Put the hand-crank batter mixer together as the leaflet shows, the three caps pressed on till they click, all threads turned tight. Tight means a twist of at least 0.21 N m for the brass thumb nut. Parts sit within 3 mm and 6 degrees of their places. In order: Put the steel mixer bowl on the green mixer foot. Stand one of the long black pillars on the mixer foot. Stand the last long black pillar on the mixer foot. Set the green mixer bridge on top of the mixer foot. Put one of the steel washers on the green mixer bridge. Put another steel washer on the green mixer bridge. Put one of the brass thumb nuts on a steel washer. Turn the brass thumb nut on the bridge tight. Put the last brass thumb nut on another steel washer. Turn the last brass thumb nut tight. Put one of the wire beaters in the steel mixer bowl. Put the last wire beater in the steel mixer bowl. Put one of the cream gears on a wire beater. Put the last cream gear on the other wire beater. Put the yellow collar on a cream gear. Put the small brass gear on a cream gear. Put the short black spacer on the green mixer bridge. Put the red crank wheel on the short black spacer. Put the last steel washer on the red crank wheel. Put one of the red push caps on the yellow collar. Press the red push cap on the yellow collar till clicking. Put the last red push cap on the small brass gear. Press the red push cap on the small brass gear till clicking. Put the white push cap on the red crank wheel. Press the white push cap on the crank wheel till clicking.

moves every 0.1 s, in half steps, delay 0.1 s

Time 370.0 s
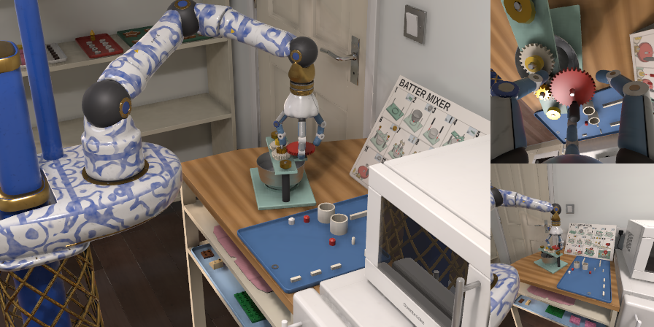C527 R525703674497600503585504448082t500451646i542524647m458524646e454626706

R500438498e493478493
R500444500e495480493
R500458500
R500478500
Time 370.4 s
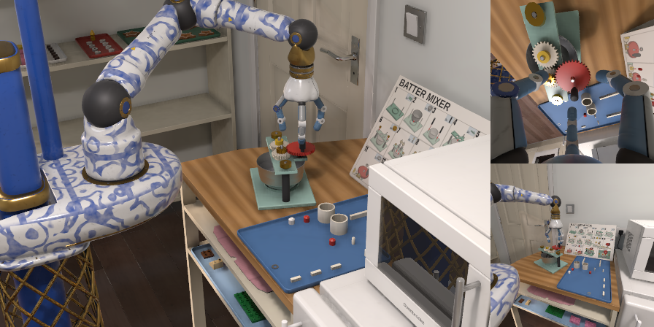C527 R525692674497600503585504448082t500451646i542524647m457524646e452622705

R500492500
hold
hold
Re499480488
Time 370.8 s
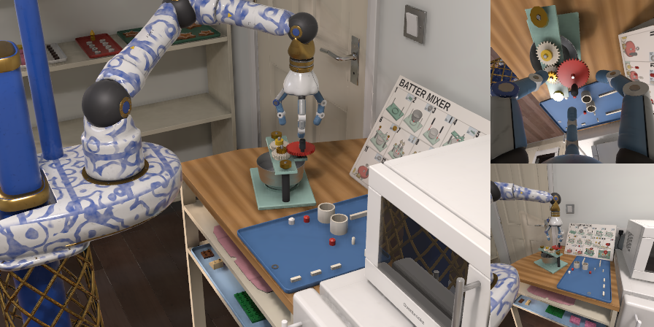C527 R525689674497600503585504448082t500451646i542524647m457524646e452620704

R500500498e495444467
Re495420447
Re496418437
Re498428434
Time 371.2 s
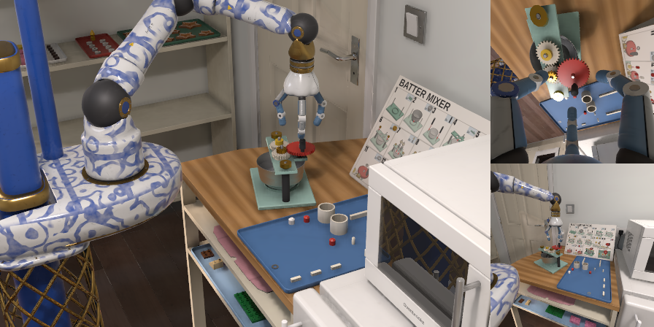C527 R525689674497600503585504448082t500451646i542525647m457524646e452611698

R502500500e503436430
R502500500e505444428
Re507454430
Re508462433
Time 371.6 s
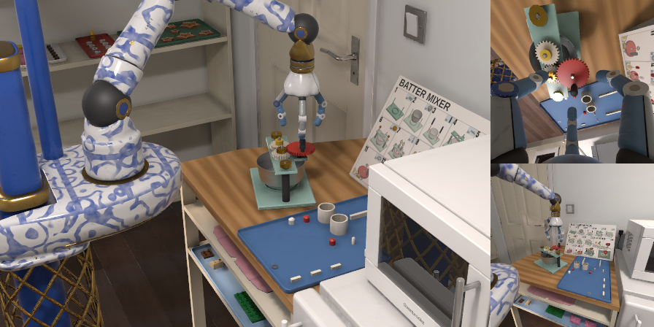C527 R525689674497600503585504448082t500451646i542525647m457524646e452597684

Re510468435
Re510474437
R500500500e512480439
R500500500502500500500e509486451
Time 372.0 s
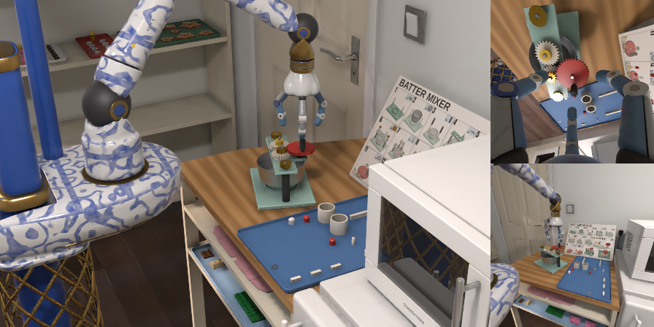C527 R525689674497600502585504448082t500451646i542525647m457524646e454590671

Re505492472
hold
R500498502
hold
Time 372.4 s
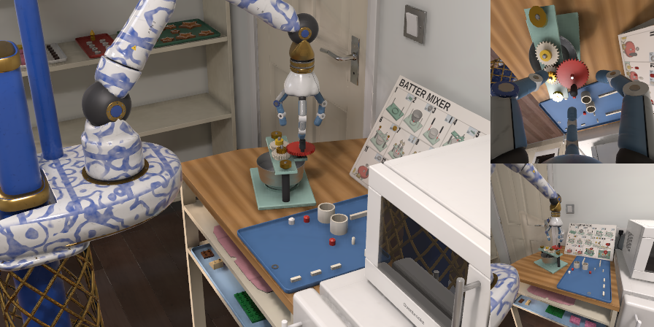C527 R525689674497600503585504448082t500451646i542525647m457524646e455589664

hold
R500490498
R498478496t500502500i499499500m502499500
R494478477t500507500i494496500m506497500
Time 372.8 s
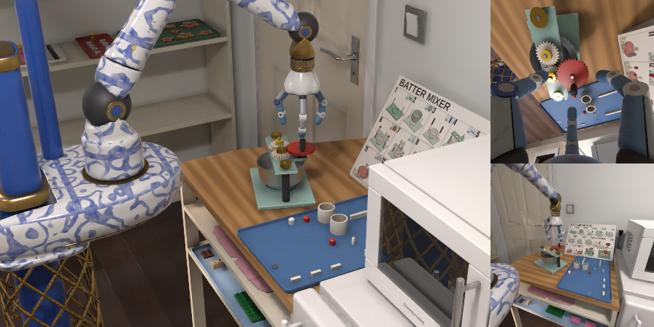C527 R525688674497600503585504448082t500451646i542524647m457524646e455588664

R488492453500502500500t500512500i490494500m511494500
R485514430t500512500i489494500m510494500
R480532418498502500500t500512500i489494500m510494500
R479542410498502500500t500512500i489494500m510494500
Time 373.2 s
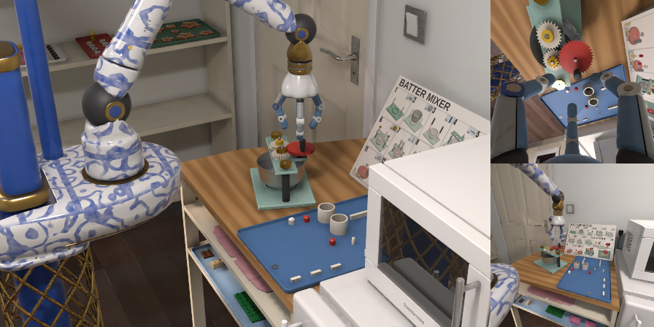C527 R523688664497600503585504447059t500463646i533519647m467519647e453586660

R477544407498502500500t500512500i489494500m510494500
R477544407498504500500t500512500i489494500m510494500
R477544409498504498500t500501499i498499499m502499499
R479544408498504498500t500505498i493496497m507496497
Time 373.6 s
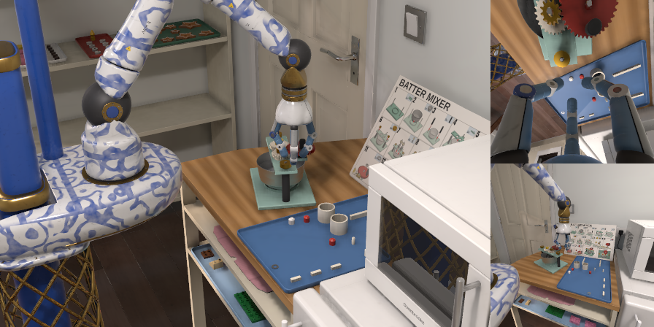C527 R518697644498600502583503445031t500478647i521512647m478512647e455586654

R479544408t500503500i497498500m503499500
R477546407498504500500t500503501
R477544409t500501501m501499501
R477544407498504500500t500502499i497498499m503498499
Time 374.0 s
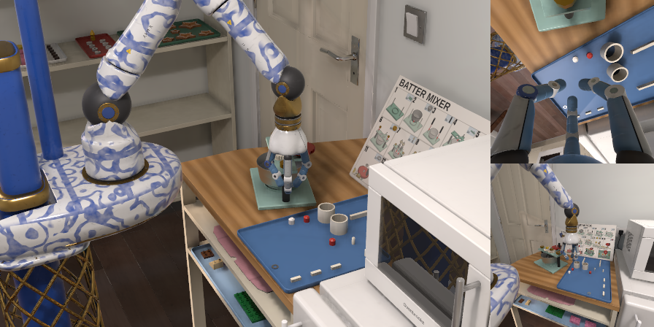C527 R514707625499600502582502443025t500480646i517510646m482511646e460587647

R479544408498504498500t500501500i499500500m500500501
R479544410t500502500i497498499m502499500
R477544409498502498500t500505498i493496497m506496497
R478542414498502500500t500499500i501500500m501500500
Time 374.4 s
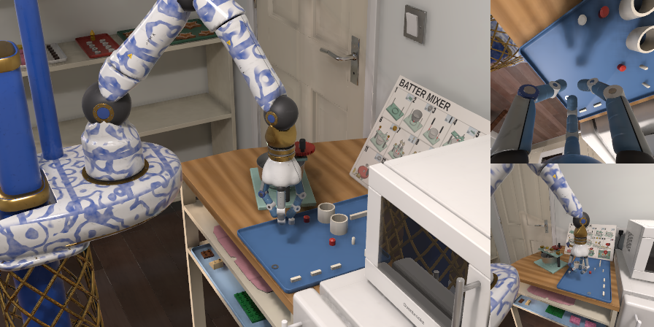C527 R510716606500600501581501441021t500482646i515509646m483510646e465591637

R481538422498502500500t500498501
R486534436m497502502
R488532453
R493526473i501501501
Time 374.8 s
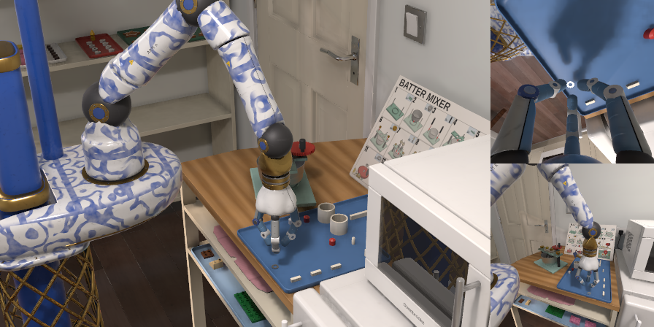C527 R506724591500600501580501440021t500481647i516509646m484510646e470597626

R497520490
R498512498
hold
hold
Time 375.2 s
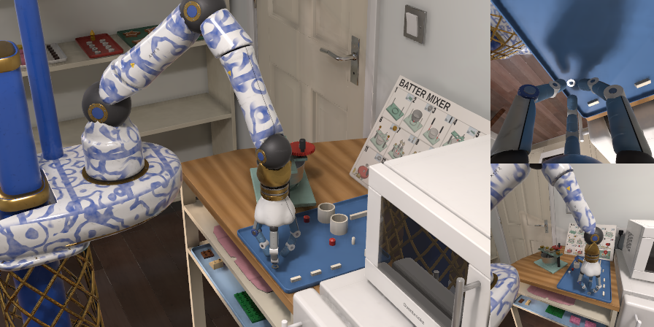C527 R505728588500600500580500440023t500481647i517510647m484510647e472600622

hold
R500498500500502500500
hold
hold
hold
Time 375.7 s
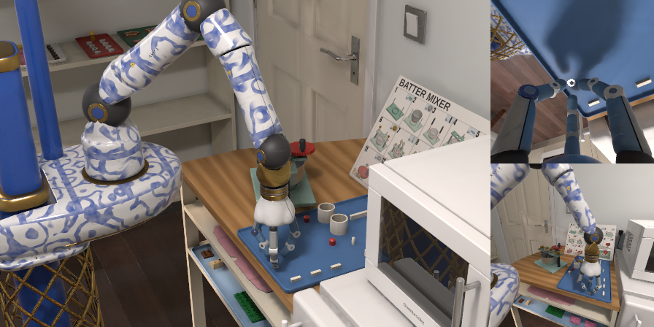C527 R505728588500600500580500439023t500481647i517510647m484510647e472600622

R502510500t500498500i502501500m498501500
R502518500
R500522500
R500520500
R500516500
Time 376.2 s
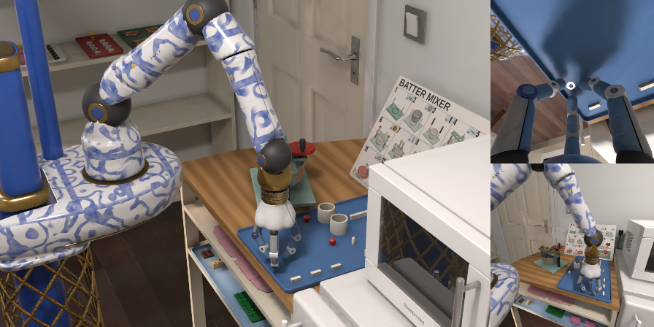C527 R506731588500600500580500439026t500479647i519511647m482511647e473602621

R500510500
R500504498
hold
R500504500
R500504500498500500500
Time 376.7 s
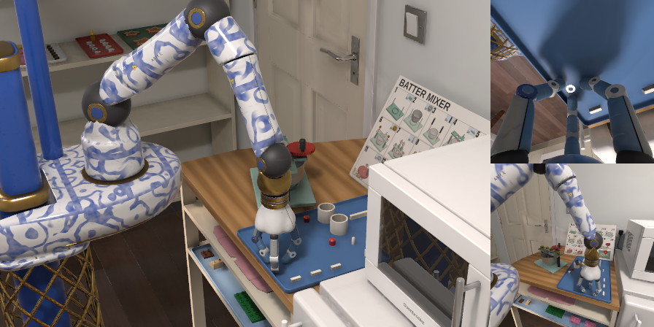C527 R506733588500600501580500439026t500479647i519510646m482511647e474603621

hold
hold
Rt500502500i498499500m502499500
Rt500505500i496498500m504498500
hold
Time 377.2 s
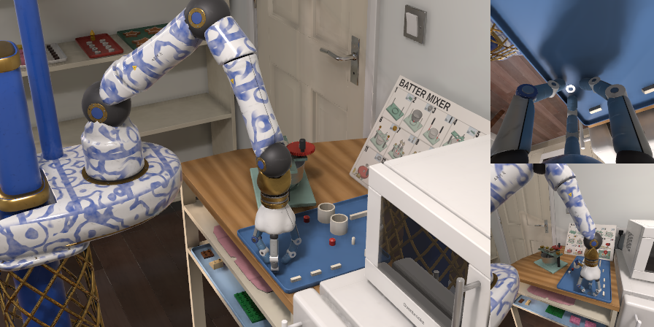C527 R506733588500600500580500440025t500479646i518510646m482510647e474603621

Rt500505500i496498500m504497500
Rt500504500i496498500m504497500
Rt500504500i496498500m504497500
Rt500504500i496498500m504498500
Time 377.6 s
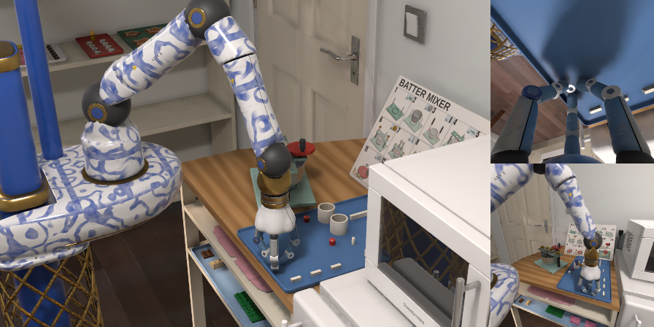C527 R506733588500600500580500439014t500486646i514508646m487507647e474603621

Rt500504500i496498500m504498500
Rt500504500i496498500m504498500
Rt500504500i496498500m504498500
Rt500504500i496498500m502499500
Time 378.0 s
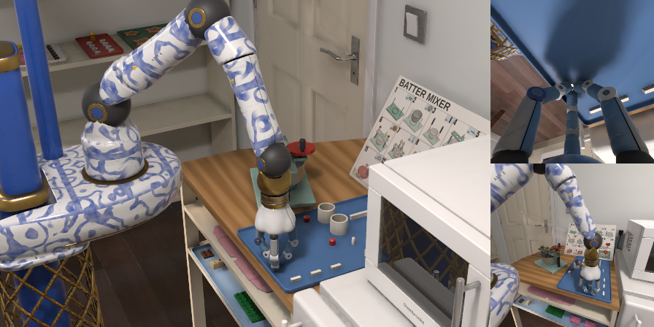C527 R506733588500600500580500439004t500491646i509505646m491505647e474603621

Rt500502500i496498500m499500500
Rt500499500i496498500
Rt500503499i497498498m505497498
Rt500505497i494496496m509495496
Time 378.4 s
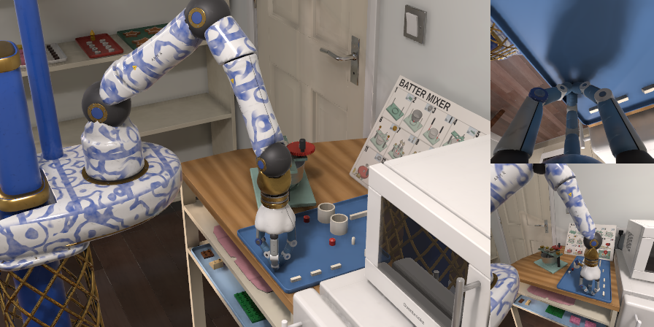C527 R506733588500600500580499440001t500492647i506504647m491505647e474603621

Rt500506497
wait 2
R500498502
R502492504
R509486515500496500500
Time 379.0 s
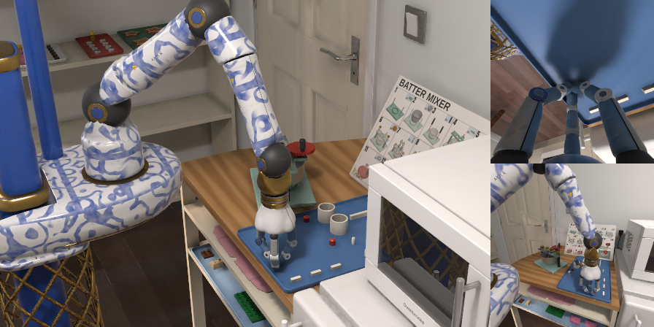C527 R506733588500600500580500439001t500492646i506504647m492505647e474603621

R515484528500494500500
R517496532500494500500
R515508530500494500500
R510512517
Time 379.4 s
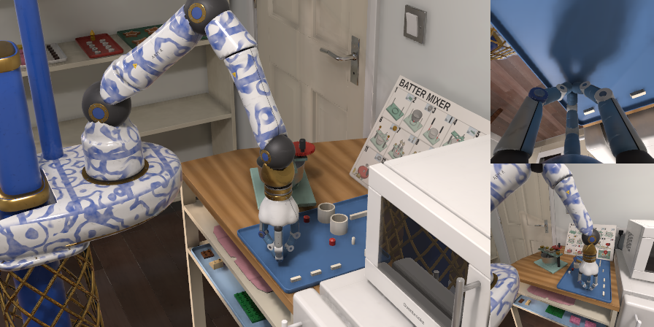C527 R508731593500600499582499442001t500492646i507504647m492505647e474601625

R503510506
R500506500
hold
hold
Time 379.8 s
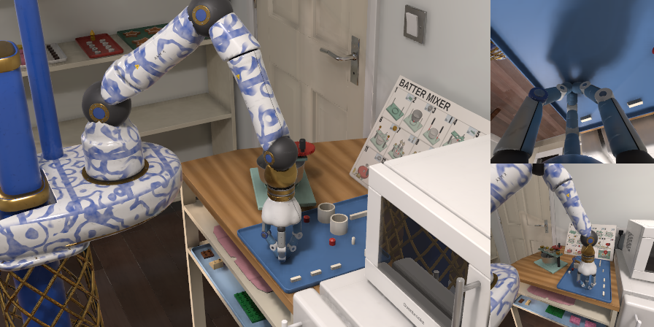C527 R509733595500600500582500443001t500492646i507504647m492505647e475603625

hold
Rt500501499i498499498m503498497
Rt500493500i506503499m496503499
Rt500488500i511507500m490506500
Rt500488501i511507501
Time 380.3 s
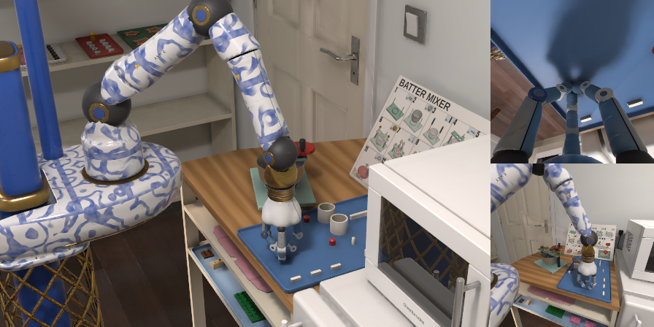C527 R509733595500600500582499443002t500491646i507504646m492504646e475603625

hold
Rt500497500
hold
hold
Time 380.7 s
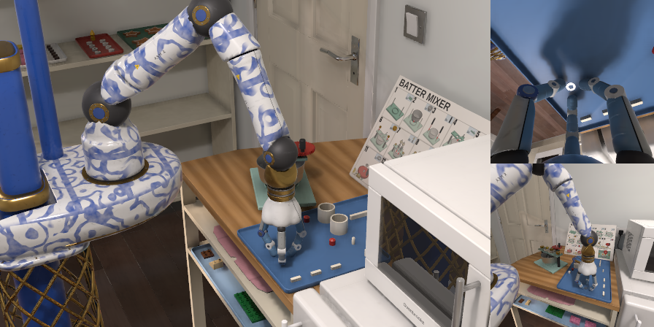C527 R509733595500600500582499443026t500479647i518511647m482510647e475603625

hold
R500490500
R500482500
R500476500
R500478500
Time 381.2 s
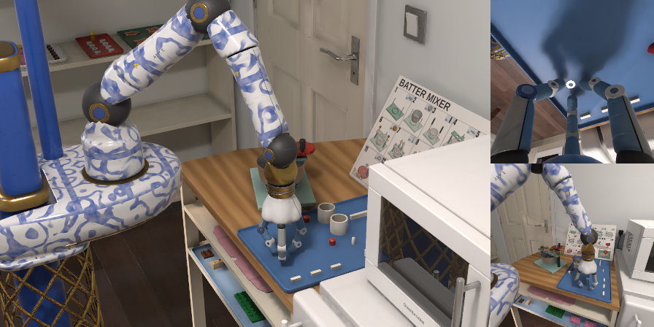C527 R509730595500600499583499444026t500479647i518511647m482510647e474602626

R500484500
hold
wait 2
Rt500497501i503501501m497502501
Rt500483505i515509504m484509504
